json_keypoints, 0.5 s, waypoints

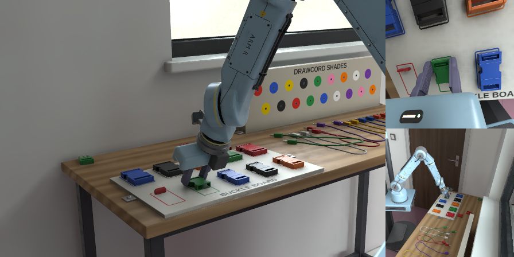R 554 -20 825, 46 -17 -87, -34 -94 0, 33. Base. Camera -1 738 1160, 58 -78 -24, -80 -60 -3
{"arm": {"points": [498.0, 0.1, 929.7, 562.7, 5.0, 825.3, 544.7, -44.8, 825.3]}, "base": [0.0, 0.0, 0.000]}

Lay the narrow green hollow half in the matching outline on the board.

{"arm": {"points": [496.8, 0.6, 929.2, 565.3, 12.2, 825.5, 542.1, -52.1, 825.5]}, "base": [-0.2, 0.1, 0.000]}
